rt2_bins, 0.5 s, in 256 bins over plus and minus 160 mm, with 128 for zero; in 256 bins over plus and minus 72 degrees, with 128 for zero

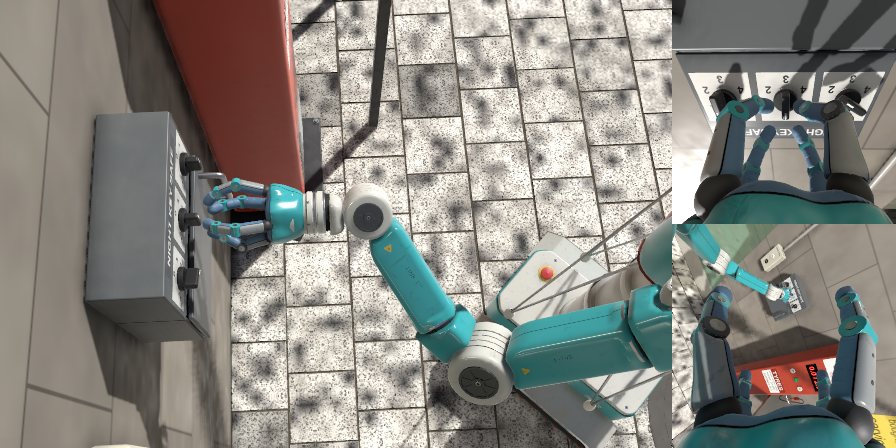R 280 -27 1516, 29 91 -29, 95 -23 21, 126, tips 0 -73 123, 72 0 123, 0 72 123, -72 0 123. L 601 599 1274, 72 70 -1, -50 51 -70, 32, tips 0 23 123, 24 0 123, 0 -23 123, -23 0 123. Camera 239 740 2263, 22 -24 -95, -74 -67 0

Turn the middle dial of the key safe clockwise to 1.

0 128 128 128 128 128 128 0 128 128 128 128 128 128 128 128 128 128 128 128 133 135 124 129 127 129 213 128 123 128 123 128 128 128 133 128 133 128 128
